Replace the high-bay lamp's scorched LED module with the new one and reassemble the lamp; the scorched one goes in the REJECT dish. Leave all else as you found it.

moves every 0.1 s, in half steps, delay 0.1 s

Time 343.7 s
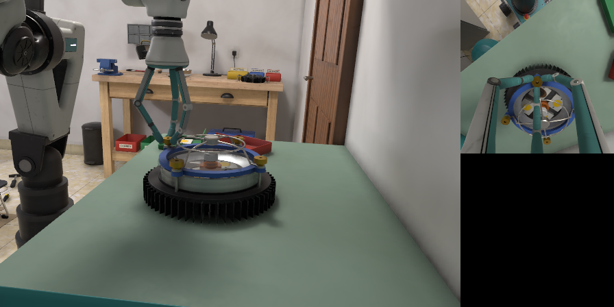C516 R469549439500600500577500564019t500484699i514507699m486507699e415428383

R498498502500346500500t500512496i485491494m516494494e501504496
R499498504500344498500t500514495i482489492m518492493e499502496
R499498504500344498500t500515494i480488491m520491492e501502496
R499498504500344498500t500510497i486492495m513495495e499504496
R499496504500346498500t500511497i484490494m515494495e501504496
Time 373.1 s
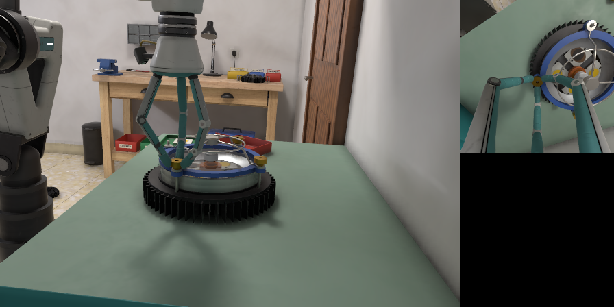C516 R479550402500600500577500564018t500485698i513509699m487508699e404479348

R496496503500344500500e499512496
R496496503500344500500
R496496501500344500500
R496496501500346500500e500508498
R496496501500346500500
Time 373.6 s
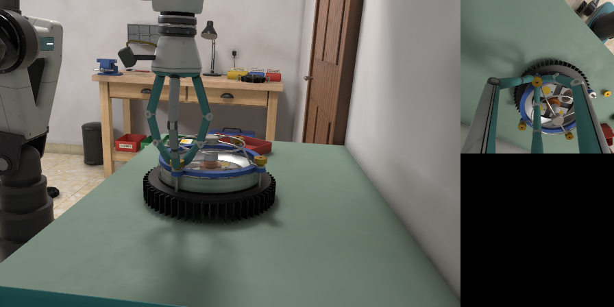C516 R479550402499600500465499594018t500484698i513508699m487507699e405481348

R496496501500346498500
R498496500500344498500i484485492e497510496
R498496500500344498500
R498496500498344498500
R498496500500346498500e500510498
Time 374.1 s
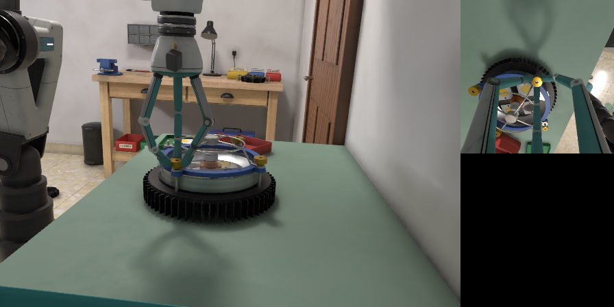C516 R478550402500600500401500510018t500484698i513508699m487507699e405483347

R498496500500354500500
R498496500500394500500
hold
hold
R498496502
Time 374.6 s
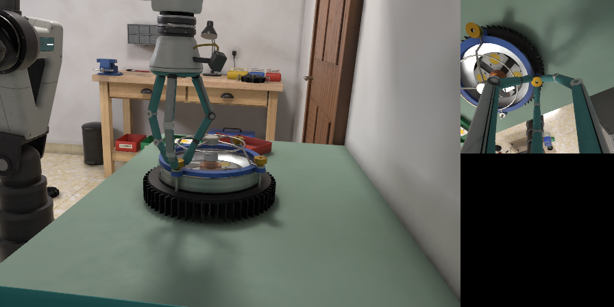C516 R478550402500600500411500455018t500483699i513507699m487507699e405484347

hold
Ri485485492m519490492
Rt500508498i492492497m510495497
Rt500499500i499500500m500499500
Ri500501500m499500500
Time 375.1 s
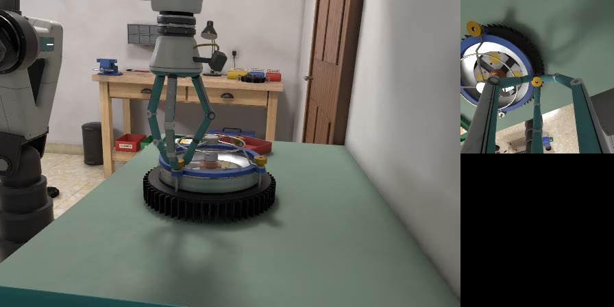C516 R478550402500600500411500455023t500481699i515509699m485508699e405484347

Rt500499500i501501500m499500500
Rt500499500i502501500m499501500
hold
Rm500500499
hold
R498494502500510500500t500501500
R498488502500528500500
R499484504500560500500
R499482504500598500500e496490501
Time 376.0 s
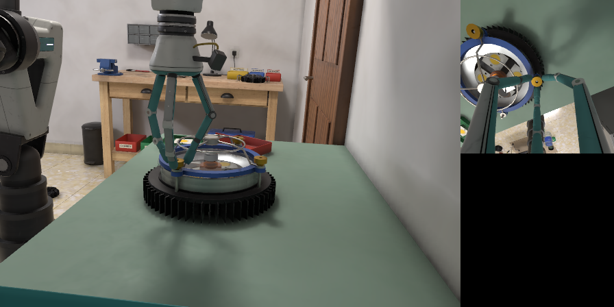C516 R478549402500600500405500467024t500481699i516509699m484508699e405484347

R498484502500628500500m499500500e496486503
R498488502498644500500t500499500i501501500m498501501e496484503
R498492502498648500500t500498500i502501500m498502501e496490501
R498496502500648500500e498492502
R498496502500650500500
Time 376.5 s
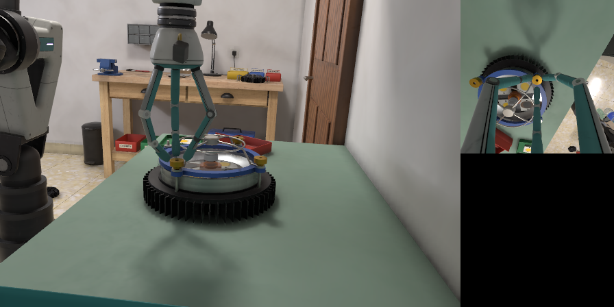C516 R479547402500600500414500551027t500480699i517510699m483510699e405481348

R496496503500650500500
R498498502500650500500e496498499
R498496502500650500500
R498496502500650500500e496488503
R498496502500650500500
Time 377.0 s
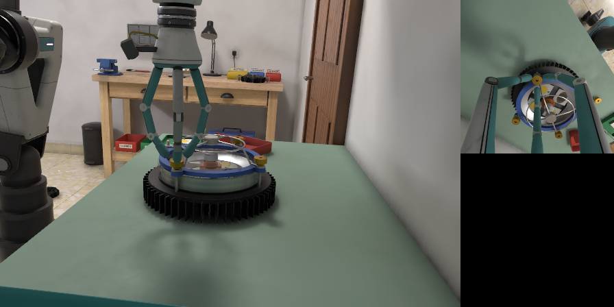C516 R478547402500600500504500600028t500480699i518510699m482510699e404479348

R498498502500650500500
R498498502500650500500e496494501
R496498503500650500500
R498498502500650500500e496488503
R498498502500650500500
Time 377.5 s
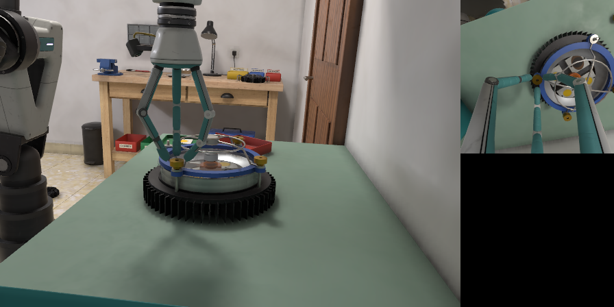C516 R479547402500600500594500534028t500480699i518510699m482510699e404477349

R498498502500650500500
R496498503500650500500e494490501
R498496502500650500500
R498498502500650500500
R498504502500650500500e496494501
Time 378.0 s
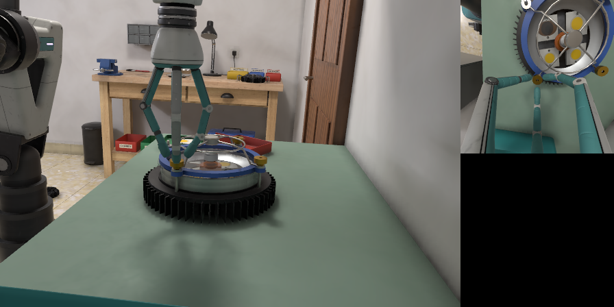C516 R478547402500600500574500433028t500480699i518510699m482510699e404474350

R498510502500650500500e497512494
R498514502500650500500e499512496
R496514503500624500500t500504500i496498500m504498500
R498508502500578500500
Rt500504501i496498500m504498500
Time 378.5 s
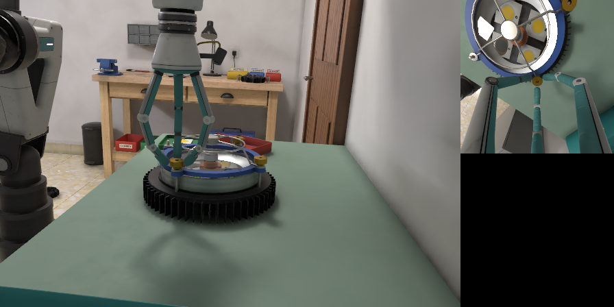C516 R479549402499600500493500400024t500482699i516509699m484509700e404475349

Rt500501500i497498499m502499499
Rt500505498i491495497m508495497
Rt500509496i486492495m513492495
R496498503500474500500t500510496i485492494m514491494
R496496503500426500500i485493495m513491495
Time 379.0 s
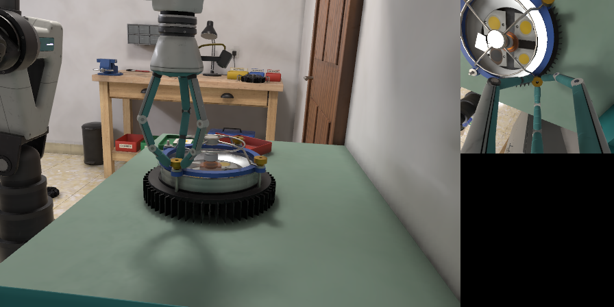C516 R479550402499600500485500401019t500484698i515508699m487508699e404475349

R496496503500382498500e499512496
R496496503500356498500i485492494m515492494
R496496503500348498500t500511496i483491493m517491493
R496496503500346500500t500513495i481490492m519490492e504514497
R498496502500344500500t500511496i483491493m517491493
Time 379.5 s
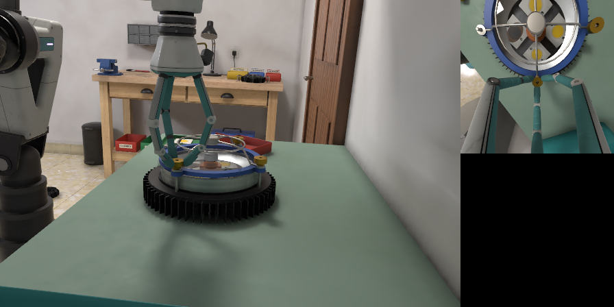C516 R479550402500600500565500424019t500485698i514508699m486508699e404478349

R498496502500344500500t500509498i486492495m515492495
R498496500500344500500t500508498i487493495e499512496
R498496500500346500500m515493495
R498496502500346500500
R498496502500346500500t500510497i486492495m516492494e499512496
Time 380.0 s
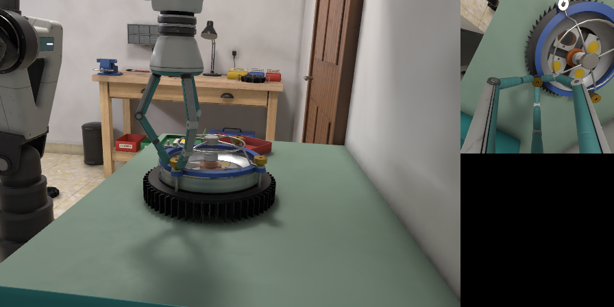C516 R479550402500600500597500525019t500484698i514508699m486508699e405480348

R498496502500344500500t500509497i487493495m515493494
R498496502500344500500e500506498
R498496502500344498500
R498496502500346498500
R498496502500346498500i486492495m516493494e497510496
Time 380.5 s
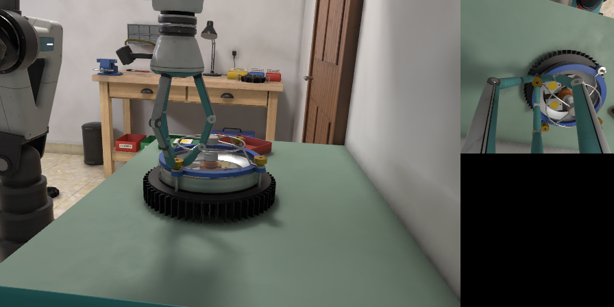C516 R478550402500600500509500600019t500484698i513508699m486508699e405482348

R498496502500344500500i487493495m515493494
R498496502500344500500
R498496502500344500500i486492495m516493494
R498496502500346500500t500510497e500508498
R496496503500346498500t500509498i487493496m515494495
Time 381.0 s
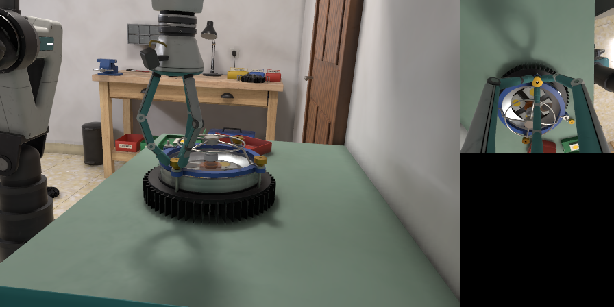C516 R479550402499600500415499552019t500484698i514508699m486508699e405484347

R496496503500344498500i487493495
R496496503500344498500e497512496
R496496503500370500500
R496496503500418500500
hold
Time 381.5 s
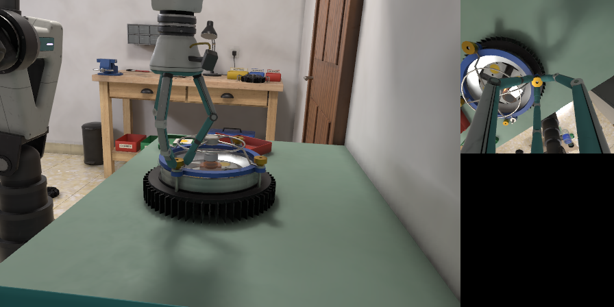C516 R479549402500600500407500462019t500484699i514508699m486508699e406485347

Rt500511496i485492494m517492494
Rt500513495i483491493m519491492
Rt500515495i481490492m521490492
Rt500511496i485493494m516492494
Rt500503499i495498498m505497498
Rt500499500i501500500m499500500
Rt500499500i501501500m499501500
Rt500499500i501501500m499501500
Rt500499500i501501500m499501500
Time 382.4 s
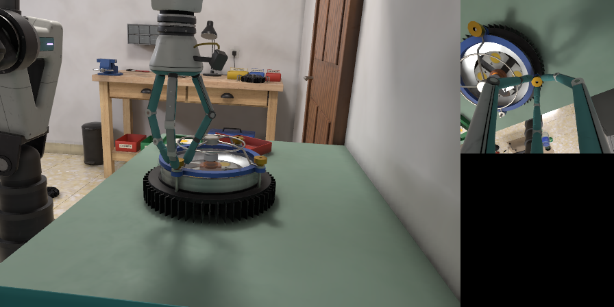C516 R478549402500600500411500454023t500481699i516508699m485508699e405485347

R499496504498504500500t500499500
R499492504498520500500
R498486502500542500500
R498482502500580500500t500501500i501501500m499501500e494492499
R498482500500614500500e496492501
R498486502500638500500t500499500m499501500e496486503
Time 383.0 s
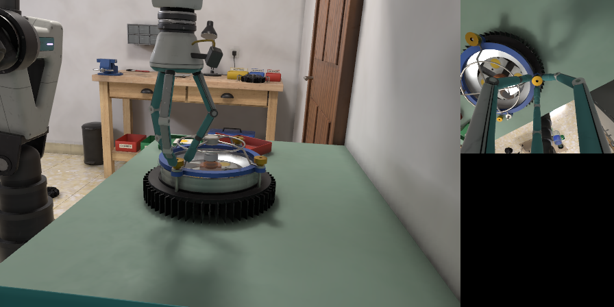C516 R478547402500600500400500491026t500481699i517509699m483509699e406483348

R498492502500646500500m499501500e496492501
R498494502500650500500e496492501
R498496502500650500500
R498496502500650500500
R498496502500650500500i501501500e496494501
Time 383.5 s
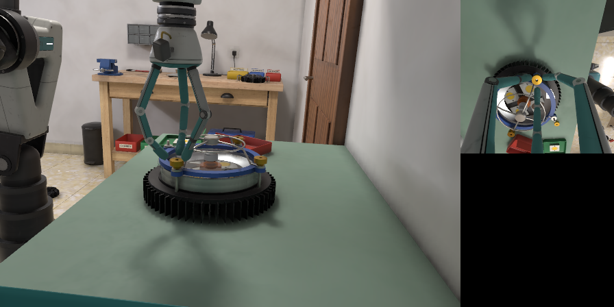C516 R478546402500600500435500576028t500480699i517510699m482510699e405482348

R498496502498650500500t500499500
R498498502498650500500
R498498502500650500500e496494501
R498498502500650500500
R496496503500650500500e496488503
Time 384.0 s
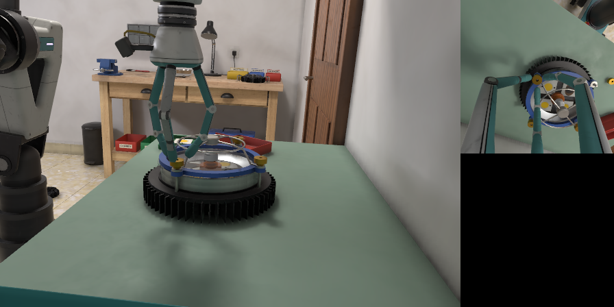C516 R478547402500600500546500589029t500479699i518511699m482510699e405480348

R498496502500650500500
R498498502500650500500e494490501
R498498502500650500500
R498498502500650500500
R498496502500650500500e494490501
